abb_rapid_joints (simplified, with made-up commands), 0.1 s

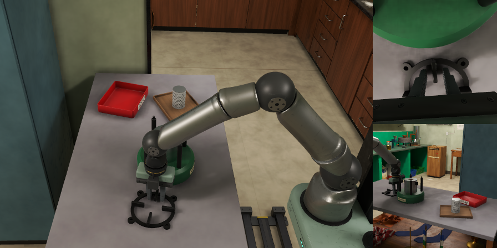R joints -4 37 -11 95 8 49 92, 591 -32 819, 0 0 -100, -98 21 0, 31. Torso joints 417. Base. Camera 576 793 1753, -7 -79 -61, -100 5 5
MoveAbsJ [-4.3,36.9,-10.5,94.7,8.4,49.3,92.2], v10, fine, tool0;
g_MoveTo 30.5;
Set_torso [417.2];
Set_base [0.0,0.0,0.0];

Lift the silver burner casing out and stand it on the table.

MoveAbsJ [-4.4,36.2,-10.7,94.5,8.2,50.2,92.3], v30, fine, tool0;
